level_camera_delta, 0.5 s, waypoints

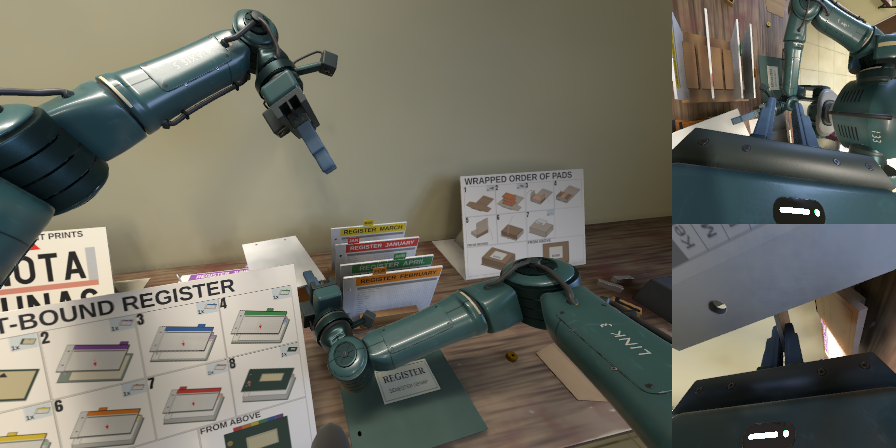R -62 377 363, -41 7 91, -8 99 -11, 5. L -15 109 349, 52 76 -40, -9 -42 -90, 24. Base. Camera 494, 0 54 84, 100 0 0

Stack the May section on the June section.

R505418492494485546495 L500500500500500500500 B500500500
